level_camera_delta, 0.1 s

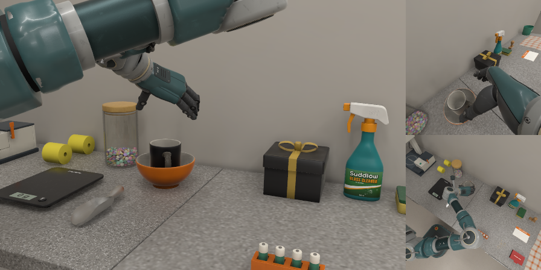R -81 148 874, -11 74 66, 99 3 13, 96, tips 15 -12 123, 21 106 124, 4 106 126, -13 107 122, -28 104 102. Camera 364, 0 24 97, 100 -1 0

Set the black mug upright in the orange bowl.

done
